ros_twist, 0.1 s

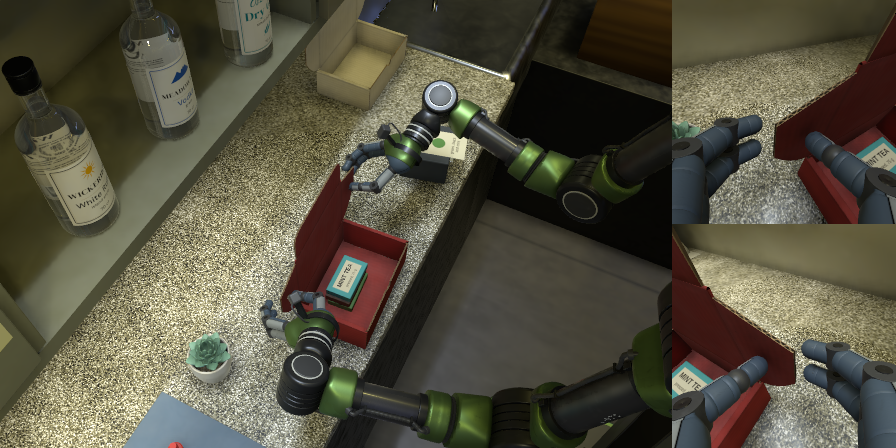R 668 -168 167, 71 48 -51, 56 -83 -1, 28, tips 0 -22 144, 12 23 146, -12 23 145. L 668 159 167, 71 -49 -51, -56 -83 1, 36, tips 0 27 146, 12 -26 146, -12 -26 147. Base. Camera 336 685 1287, 23 -53 -82, -92 -40 0

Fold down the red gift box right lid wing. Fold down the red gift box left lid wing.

right_twist: {linear: {x: -0.002, y: 0.003, z: 0.001}, angular: {x: 0.00, y: 0.00, z: 0.00}}
right_gripper: {position: 0.023}
right_thumb: {thumb_x: 0.000, thumb_y: 0.000, thumb_z: 0.000}
right_index: {index_x: 0.000, index_y: -0.012, index_z: 0.005}
right_middle: {middle_x: 0.000, middle_y: -0.014, middle_z: 0.005}
left_twist: {linear: {x: -0.001, y: -0.008, z: 0.002}, angular: {x: 0.00, y: 0.00, z: 0.00}}
left_gripper: {position: 0.032}
left_thumb: {thumb_x: 0.000, thumb_y: -0.022, thumb_z: -0.011}
left_index: {index_x: 0.000, index_y: 0.017, index_z: -0.006}
left_middle: {middle_x: 0.000, middle_y: 0.016, middle_z: -0.006}
cmd_vel: {linear: {x: 0.000, y: 0.000}, angular: {z: 0.00}}
